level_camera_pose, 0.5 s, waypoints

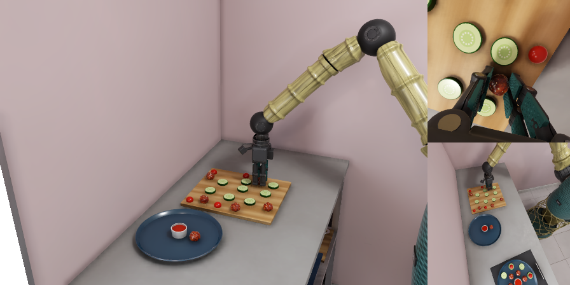R 170 821 1495, 0 100 -1, 26 0 96, 30. Base. Camera 1659, 0 41 91, 100 1 0
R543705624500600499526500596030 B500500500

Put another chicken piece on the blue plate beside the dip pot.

R540696621501600499522500597029
